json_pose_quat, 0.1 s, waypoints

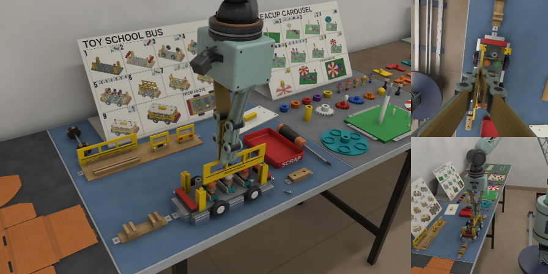R 508 -517 157, 1 -1 -100, 3 -100 1, 3. Base. Camera 860 -19 579, -44 -72 -54, -86 51 2
{"arm": {"position": [0.508, -0.517, 0.157], "rotation": [0.004, 1.000, 0.014, 0.005], "gripper": 0.003}, "base": [0.000, 0.000, 0.000]}

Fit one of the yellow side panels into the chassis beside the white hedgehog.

{"arm": {"position": [0.508, -0.517, 0.156], "rotation": [0.001, 1.000, 0.019, 0.000], "gripper": 0.000}}
